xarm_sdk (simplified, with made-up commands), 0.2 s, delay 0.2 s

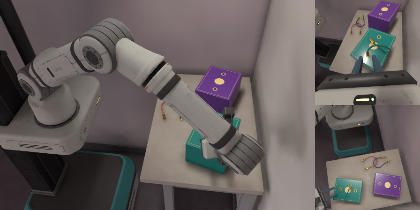R 622 -122 842, -22 67 -71, 96 29 -3, 28. Camera 575 -630 1498, -15 69 -71, 99 15 -6
arm.set_servo_cartesian([621.7, -122.2, 841.7, -177.8, -44.8, 105.2])
arm.set_gripper_position(219)

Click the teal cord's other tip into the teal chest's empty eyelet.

arm.set_servo_cartesian([635.1, -101.6, 850.9, -174.2, -27.9, 110.0])
